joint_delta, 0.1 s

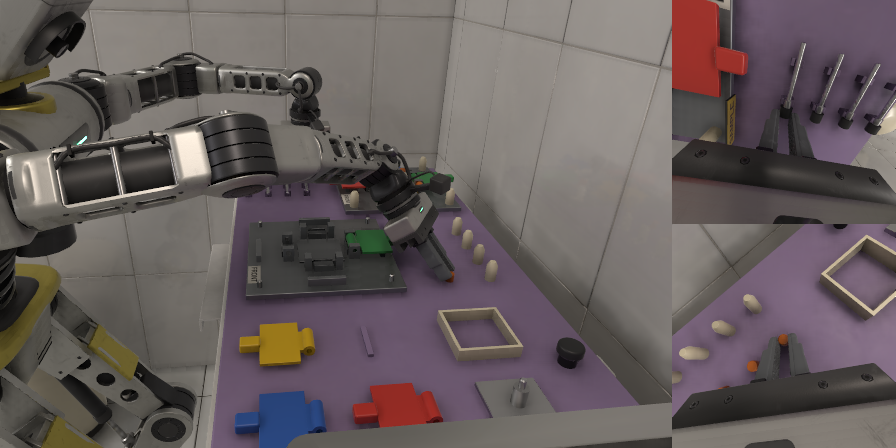R joints 100 -6 -124 49 79 -68 -88, 659 -53 32, 55 -32 -77, -50 -86 0, 13. L joints 92 65 -90 89 -90 92 -66, 463 384 38, -1 1 -100, -100 0 1, 14. Torso joints 331. Base. Camera 378 -732 461, 13 89 -44, 99 -13 3

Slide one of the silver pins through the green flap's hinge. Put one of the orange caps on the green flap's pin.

R528536533548517498521487 L518494515514505516520491 B500500500
